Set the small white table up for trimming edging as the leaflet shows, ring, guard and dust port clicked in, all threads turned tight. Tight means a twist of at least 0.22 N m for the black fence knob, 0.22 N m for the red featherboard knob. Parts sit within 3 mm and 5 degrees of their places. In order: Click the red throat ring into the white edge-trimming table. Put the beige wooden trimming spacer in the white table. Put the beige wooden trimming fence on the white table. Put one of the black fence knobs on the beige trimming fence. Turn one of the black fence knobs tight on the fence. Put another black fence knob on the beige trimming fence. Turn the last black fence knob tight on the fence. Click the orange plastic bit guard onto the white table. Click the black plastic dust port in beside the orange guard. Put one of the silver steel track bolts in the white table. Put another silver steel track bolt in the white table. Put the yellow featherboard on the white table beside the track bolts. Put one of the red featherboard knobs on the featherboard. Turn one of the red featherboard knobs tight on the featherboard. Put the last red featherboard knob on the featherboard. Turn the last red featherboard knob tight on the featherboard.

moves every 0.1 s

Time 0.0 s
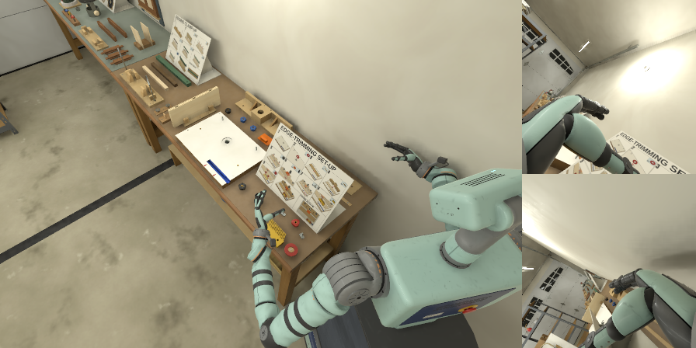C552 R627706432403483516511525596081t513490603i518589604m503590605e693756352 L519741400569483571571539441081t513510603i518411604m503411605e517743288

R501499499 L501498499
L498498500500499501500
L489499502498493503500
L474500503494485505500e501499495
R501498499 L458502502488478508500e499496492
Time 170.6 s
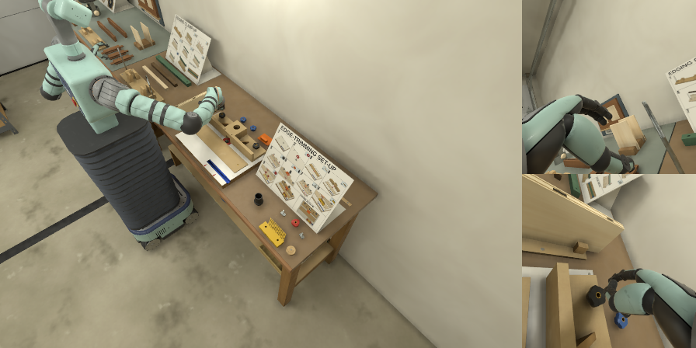C552 R455771559501600491517509598000t528565580i524593601m505534554e437707471 L269754685551561561499571429061t512497604i518424605m504424605e235742571

R500500495498482501500
R499500495498482501500
R499500495498482501500
R499500495498482501500
R499500495498482500500
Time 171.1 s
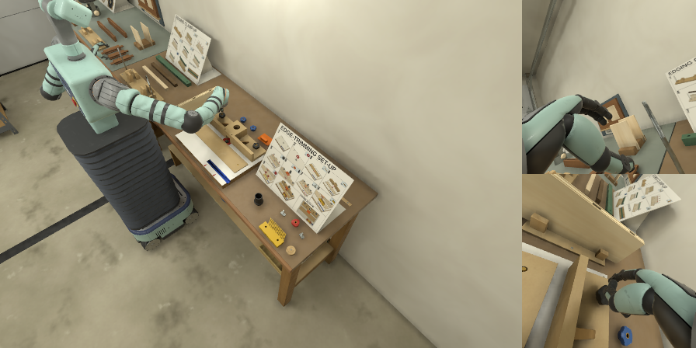C552 R455772557503599488482513598000t528565580i524593601m505534554e437706473 L269754685550561561499571429061t512497604i518424605m504424605e235742571

R500501496499484500500
R501504496499486501500
R501509497499490501500
R501512498499495500500
R501510498
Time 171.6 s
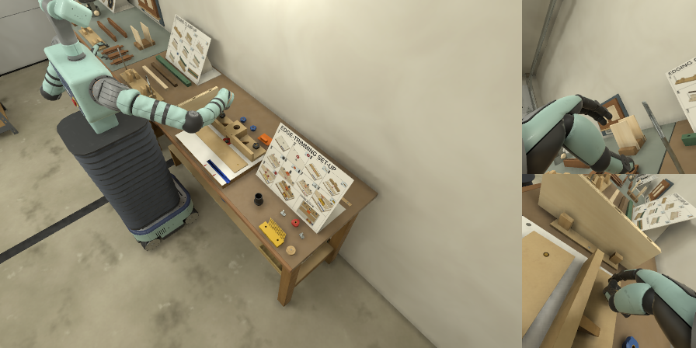C552 R455777555504599487464514592000t528565580i524593601m505534554e437710477 L269754685550561561499571429061t512497604i518424605m504424605e235742571

R500504499
hold
hold
hold
R507499505
R514499510
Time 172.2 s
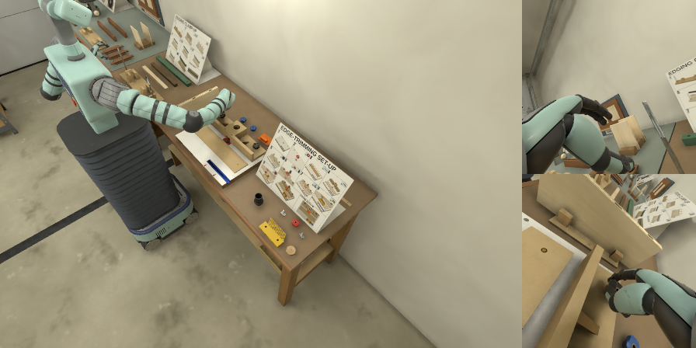C552 R457778557505599487464514592000t528565580i528594601m505534554e436711478 L269754685551561561500571429061t512497604i518424605m504424605e235742571

R517498510i498499501
R518498506i495498501
R518499499i494494503
R516499492i495492504
R512499486i497490504
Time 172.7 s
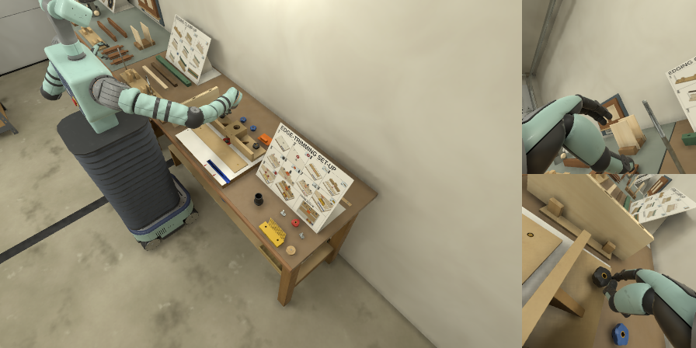C552 R465777558504599487464514592000t528565580i522597600m505534554e437711485 L269754685550561561499571429061t512497604i518424605m504424605e235742571

R506499482i499490504
R499499482i500492503
R494499485
R489498490i502501500
R486499494i502503499e501494489
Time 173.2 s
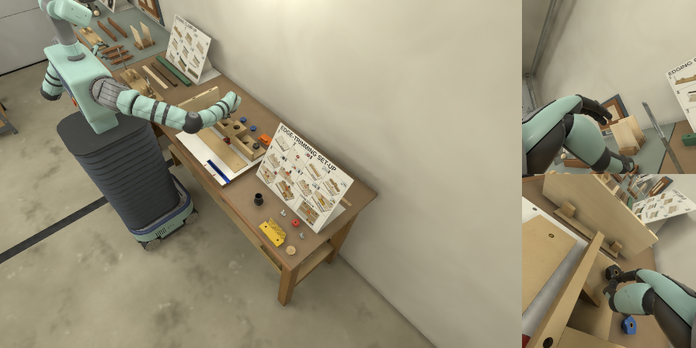C552 R463778551505599487464514592000t528565580i523589603m505534554e436711477 L269754685551561561499571429061t512497604i518424605m504424605e235742571

R485499500i502503499e501496494
R486499505
R489498511i502504499
R493498515
R499499517
